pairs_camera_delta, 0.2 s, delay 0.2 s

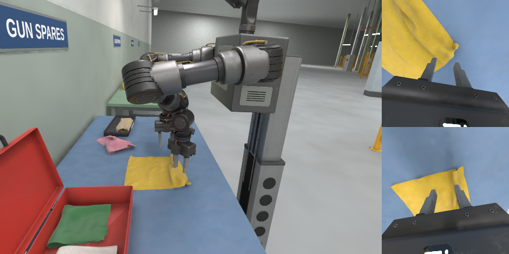R -126 87 1182, -4 96 27, 99 -1 17, 44. L -43 166 968, -7 92 38, 76 30 -57, 42. Base. Camera 1351, 7 -95 -32

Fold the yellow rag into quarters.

R: position x=-13 y=-6 z=-4 rotation rx=+1.0 ry=-1.0 rz=+0.1 | L: position x=-19 y=-6 z=-8 rotation rx=-0.1 ry=-15.0 rz=-5.7 grip=+2
